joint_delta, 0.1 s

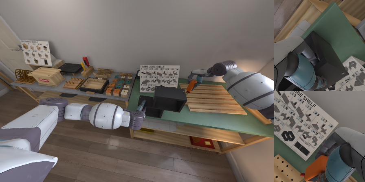R joints 62 53 -48 89 63 -60 7, 793 -348 254, 3 1 -100, 94 35 4, 34, tips 6 29 151, 31 79 154, 7 86 155. L joints 63 40 -96 121 -4 -70 -93, 601 32 136, 97 -24 0, 0 0 100, 10, tips 22 -37 155, 29 -66 154, 6 -67 152. Torso joints 554. Base. Camera 128 14 757, 70 12 -71, 17 -99 0

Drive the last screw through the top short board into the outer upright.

R494498498496498504498485t513541487i498477491m500485495 L500500500500500500500490t501482495i500511495m500506497 B500500500
